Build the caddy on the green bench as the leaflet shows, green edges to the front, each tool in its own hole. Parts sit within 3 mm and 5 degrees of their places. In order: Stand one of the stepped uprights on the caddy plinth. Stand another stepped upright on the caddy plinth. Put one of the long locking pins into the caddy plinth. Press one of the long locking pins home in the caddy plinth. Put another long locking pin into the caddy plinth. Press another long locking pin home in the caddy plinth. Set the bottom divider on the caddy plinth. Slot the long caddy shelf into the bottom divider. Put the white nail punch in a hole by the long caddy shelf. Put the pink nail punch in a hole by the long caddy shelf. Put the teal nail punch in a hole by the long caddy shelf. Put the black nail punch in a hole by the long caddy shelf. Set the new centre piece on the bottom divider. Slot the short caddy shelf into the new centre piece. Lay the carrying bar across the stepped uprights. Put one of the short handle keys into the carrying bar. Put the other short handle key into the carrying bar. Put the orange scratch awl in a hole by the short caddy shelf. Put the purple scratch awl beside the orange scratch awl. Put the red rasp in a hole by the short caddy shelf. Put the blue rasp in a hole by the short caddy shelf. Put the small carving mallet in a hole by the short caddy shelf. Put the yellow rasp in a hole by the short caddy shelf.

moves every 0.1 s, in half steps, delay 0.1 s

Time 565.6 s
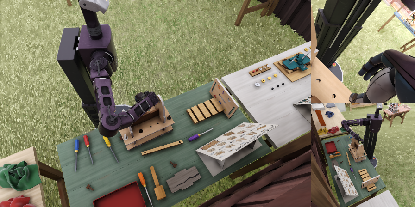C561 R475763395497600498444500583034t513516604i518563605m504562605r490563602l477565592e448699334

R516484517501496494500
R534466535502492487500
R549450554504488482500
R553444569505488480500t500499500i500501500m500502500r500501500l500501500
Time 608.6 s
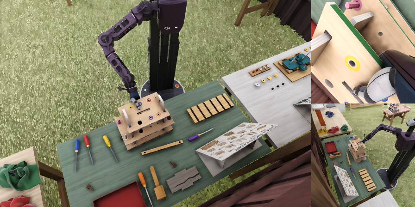C561 R473766386549494413490599488006t512528604i517547606m502545605r490543602l476542592e424717479

R501500503
R501504503
R504508502
R504510502
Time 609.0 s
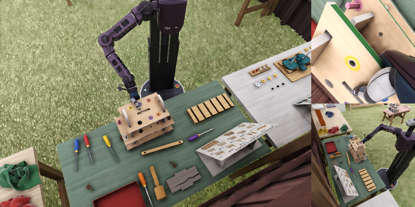C561 R473767386549494413489599487006t512528604i517547606m502545605r490543602l476541592e424718479

R504508502
R501510503
R501510503
R501510503
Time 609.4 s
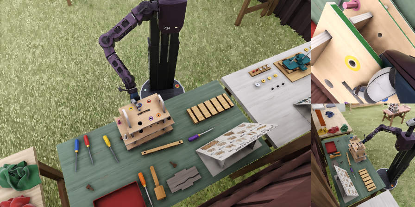C561 R473769386549494413489599487006t512528604i517547606m502545605r490543602l476542592e425720479

R501508503
R501508503r501493496
R503508504
R503510504
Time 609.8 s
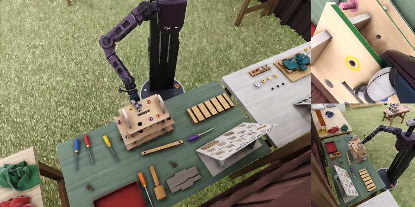C561 R473771386549494413489599487006t512528604i517547606m502545605r490543601l476541592e425722479

R501510503
R501510503
R502508501
R503508504
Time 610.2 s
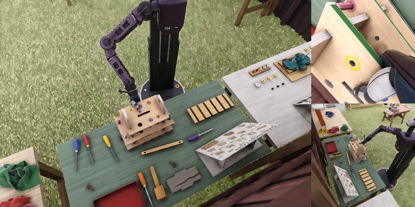C561 R473774386549494413489599487006t512528604i517547606m502545605r490543601l476542592e426723479

R503508504m502489495r500494497l500500499
R501508503
hold
Rm500492496l501499500
